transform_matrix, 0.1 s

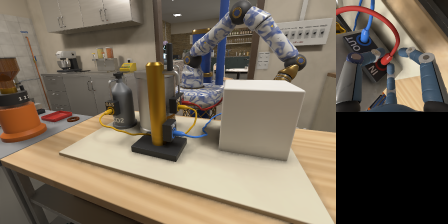R 307 376 866, 45 -45 -77, -9 84 -54, 34, tips 0 -24 147, 20 12 146, -25 11 148. Base. Camera 1048 306 1114, -84 -42 -34, -43 90 -4
matrix: -0.889 -0.085 0.449 0.307 -0.308 0.837 -0.452 0.376 -0.338 -0.540 -0.771 0.866; gripper: 0.034; thumb: 0.000 -0.024 0.147; index: 0.020 0.012 0.146; middle: -0.025 0.011 0.148
base: 0.000 0.000 0.000

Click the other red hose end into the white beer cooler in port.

matrix: -0.890 -0.078 0.450 0.307 -0.304 0.837 -0.454 0.377 -0.341 -0.541 -0.769 0.866; gripper: 0.024; thumb: 0.000 -0.020 0.147; index: 0.017 0.010 0.146; middle: -0.017 0.009 0.147
